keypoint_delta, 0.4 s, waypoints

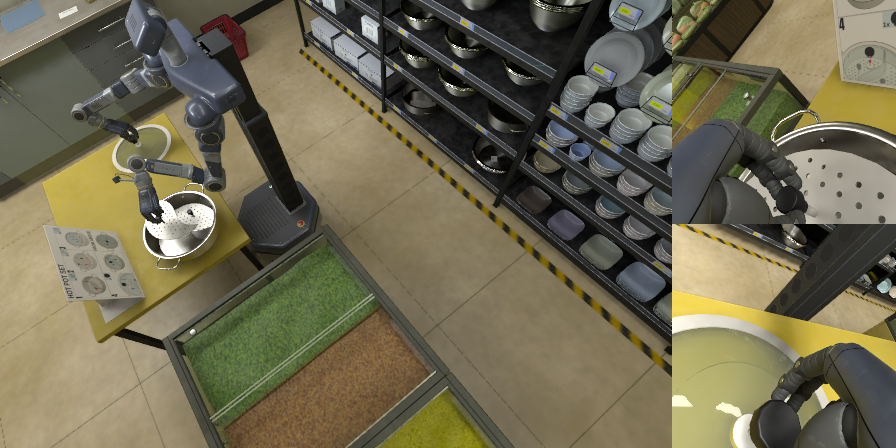R -1248 1289 1275, 0 100 -1, 100 0 2, 37, tips 14 19 124, 23 71 125, 5 72 125, -10 43 56, -22 41 51. L -913 1204 729, 0 100 -7, -11 7 99, 14, tips 15 -31 124, 24 -60 126, 5 -60 125, -10 -43 55, -22 -42 51. Base. Camera 2163, -12 88 47, 99 13 0

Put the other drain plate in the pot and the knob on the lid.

R500500500515500501485500500t503527493i498486497m500487496r500500500l500500500 L520500452500498485510500516t504475490i497514495m500511495r500500500l501500501 B500500500
